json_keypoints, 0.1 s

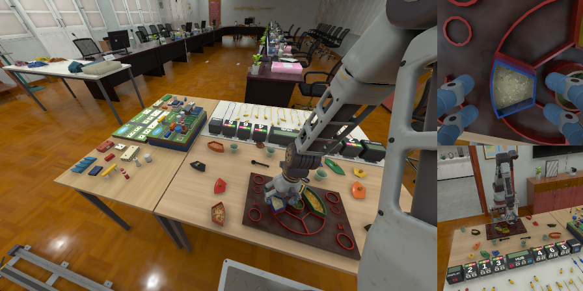R 615 48 83, 0 0 -100, 23 -97 0, 73, tips 18 -44 146, 18 44 146, -18 44 146, -18 -44 147. Base. Head 15 42. Camera 258 212 654, 71 19 -67, 26 -97 0
{"arm": {"points": [615.2, 48.3, 202.8, 604.5, 93.5, 82.8, 625.8, 3.5, 82.7], "thumb": [18.3, -44.2, 146.5], "index": [18.4, 44.4, 146.2], "middle": [-18.4, 44.3, 146.4], "ring": [-18.4, -44.1, 146.5]}, "base": [0.0, 0.0, 0.000], "head": [0.264, 0.740]}

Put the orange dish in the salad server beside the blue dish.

{"arm": {"points": [641.6, 76.9, 204.9, 625.5, 121.7, 85.0, 655.7, 32.0, 84.8], "thumb": [18.3, -44.9, 146.4], "index": [18.4, 45.7, 146.2], "middle": [-18.4, 45.7, 146.3], "ring": [-18.4, -45.4, 146.4]}, "base": [-0.1, 0.2, 0.000], "head": [0.265, 0.739]}
